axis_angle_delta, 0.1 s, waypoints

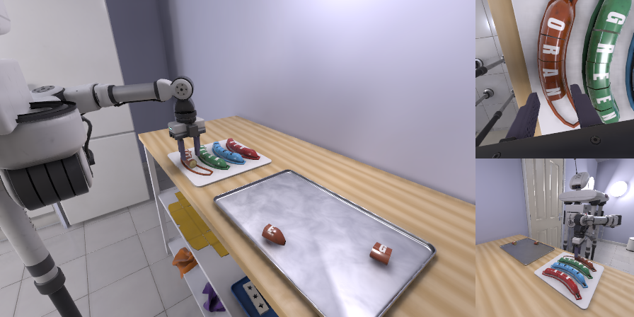R 572 231 56, 0 0 -100, 99 11 0, 44. Base. Camera 326 -458 379, 49 76 -43, 84 -55 -2

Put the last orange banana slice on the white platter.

position: 2.9 -10.2 3.0; rotation: 0.05 0.01 -1.00 0.8
base: 0.0 0.0 0.0
